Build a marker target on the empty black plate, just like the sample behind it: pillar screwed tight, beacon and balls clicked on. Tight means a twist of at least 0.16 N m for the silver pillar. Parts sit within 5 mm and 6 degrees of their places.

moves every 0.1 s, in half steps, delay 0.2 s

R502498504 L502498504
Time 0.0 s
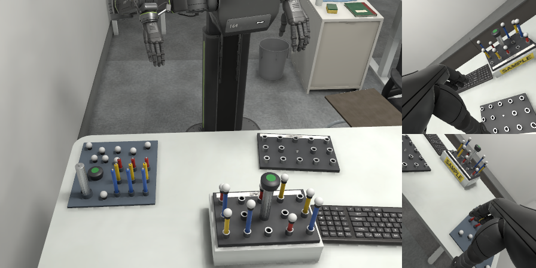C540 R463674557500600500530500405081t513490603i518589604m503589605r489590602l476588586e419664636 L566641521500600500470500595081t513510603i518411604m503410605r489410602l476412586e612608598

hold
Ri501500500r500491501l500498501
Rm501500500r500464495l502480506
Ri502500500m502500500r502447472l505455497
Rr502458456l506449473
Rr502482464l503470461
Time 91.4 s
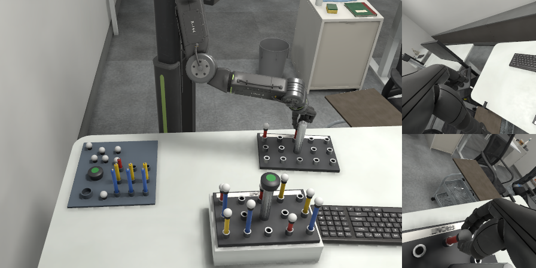C540 R586720519494600497578507562014t512526604i520552605m506553604r491536547l482535543e501664520 L616589535500600500411500545081t513510603i518411604m503410605r489410602l476412586e593556622

R503516507t500503499i500498499m500499499
R502508506494500502500t500499500i500501500m500501500
Ri500501500m500501500
Rt500499500i500502500m500502500
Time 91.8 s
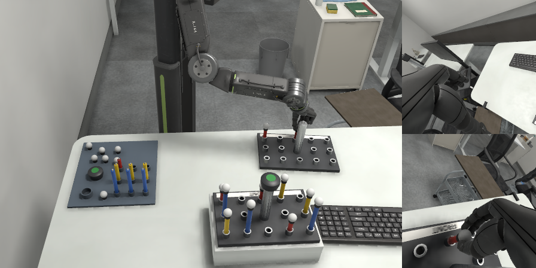C540 R587722520491599493578511562016t512525604i520553605m506554604r491536547l482535543e503664521 L616589535500600500411500545081t513510603i518411604m503410605r489410602l476412586e593556622

Rt500498500i500503500m500503500
Rt500494500i500506500m500506500r500499501l500500501
Rt500493500i500506500m500506500r500499504l500500502
Ri500505500r500499503l501498504
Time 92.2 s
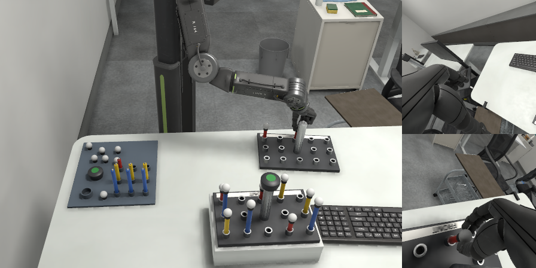C540 R587723520491599493578511562020t512523604i520556605m506557604r491536547l482535543e503664521 L616589535500600500411500545081t513510603i518411604m503410605r489410602l476412586e593556622

Rt501497500r500499505l500499503
Rr500499504l501498503
Rm500501501r500499504l501499503
Rr500500502
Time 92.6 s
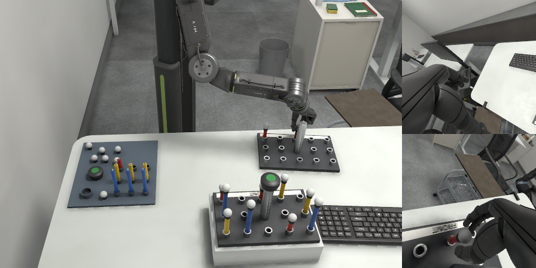C540 R587723520491599493578511562032t512517604i520562605m506562604r492534552l482534547e503664521 L616589535500600500411500545081t513510603i518411604m503410605r489410602l476412586e593556622

R499496503
Rr500500501l500500501
R499490503
R499480503
R498450501
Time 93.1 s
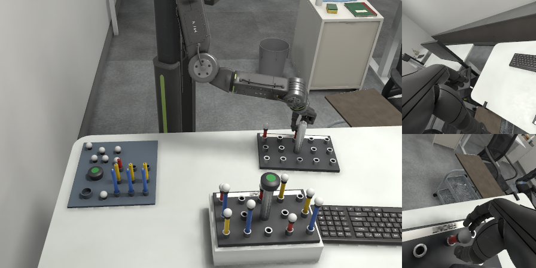C540 R587722520491599493578511562033t513516604i520562605m506563605r492534555l482533549e503664521 L616589535500600500411500545081t513510603i518411604m503410605r489410602l476412586e593556622

R490426497500504500500e482484471
R453428487500516500500e440480458
R410446476502528499500e396480456
R377470468502538499500e362480468
